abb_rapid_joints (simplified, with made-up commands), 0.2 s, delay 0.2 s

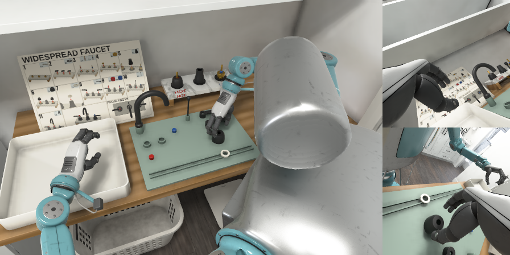R joints 79 80 -66 129 111 -65 -41, 370 -243 72, 0 0 -100, 11 99 0, 60, tips 15 9 125, 21 84 125, 4 84 125. L joints 48 42 -34 98 126 -29 -57, 588 109 148, 35 -78 -52, -37 39 -84, 40, tips 15 -19 124, 21 -75 125, 4 -74 125. Torso joints 230. Base. Camera 81 375 709, 40 -60 -69, -82 -57 2
T_ROB_R: MoveAbsJ [78.5,80.3,-65.5,128.7,111.4,-64.7,-40.6], v10, fine, tool0;
T_ROB_R: g_MoveTo 60.5;
T_ROB_R: Set_thumb [15.1,8.9,124.5];
T_ROB_R: Set_index [20.8,84.3,125.4];
T_ROB_R: Set_middle [4.2,84.4,125.4];
T_ROB_L: MoveAbsJ [48.3,42.3,-33.8,98.2,125.8,-29.3,-57.1], v10, fine, tool0;
T_ROB_L: g_MoveTo 40.2;
T_ROB_L: Set_thumb [15.0,-19.2,124.5];
T_ROB_L: Set_index [21.1,-74.6,125.2];
T_ROB_L: Set_middle [4.3,-74.3,125.1];
Set_torso [230.5];
Set_base [0.0,0.0,0.0];

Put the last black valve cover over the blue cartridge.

T_ROB_R: MoveAbsJ [77.0,80.3,-66.4,128.3,110.3,-63.2,-41.6], v30, fine, tool0;
T_ROB_R: g_MoveTo 60.2;
T_ROB_R: Set_thumb [15.2,8.7,124.6];
T_ROB_R: Set_index [20.7,84.2,125.4];
T_ROB_R: Set_middle [4.2,84.6,125.5];
T_ROB_L: g_MoveTo 40.4;
T_ROB_L: Set_thumb [14.5,-18.7,124.2];
T_ROB_L: Set_index [21.1,-74.7,125.2];
T_ROB_L: Set_middle [4.3,-74.7,125.1];
Set_base [-0.1,0.0,0.0];
